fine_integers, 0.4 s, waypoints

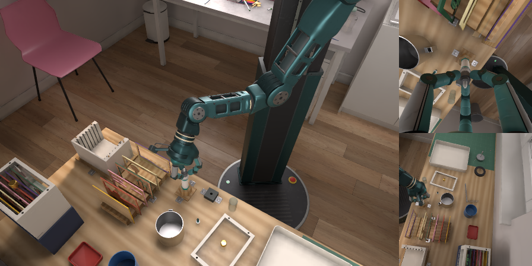R 275 -421 137, 0 1 -100, -83 56 0, 21, tips 0 -20 151, 16 9 151, -16 9 151. Base. Camera 815 -384 959, -65 2 -76, 3 100 0
27495,-42144,13690,-14678,27756,94,2145,0,-1979,15125,1633,943,15137,-1597,922,15139,0,0,0

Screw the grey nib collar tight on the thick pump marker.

27473,-42304,13739,-25122,18945,72,2475,0,-2077,15119,1869,1064,15161,-1850,1053,15162,8,2,-2
